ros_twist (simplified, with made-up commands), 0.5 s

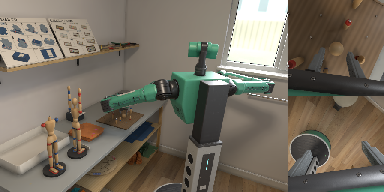R 419 -457 280, 0 0 -100, 0 -100 0, 110. L 660 365 70, 36 -19 -91, -47 -88 0, 48. Base. Camera -1159 783 927, 89 -30 -34, -30 -95 6

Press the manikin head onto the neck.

right_twist: {linear: {x: 0.000, y: 0.000, z: 0.000}, angular: {x: 0.00, y: 0.00, z: 0.00}}
right_gripper: {position: 0.110}
left_twist: {linear: {x: 0.021, y: -0.012, z: -0.056}, angular: {x: 0.00, y: 0.00, z: 0.00}}
left_gripper: {position: 0.048}
cmd_vel: {linear: {x: 0.000, y: 0.000}, angular: {z: 0.000}}
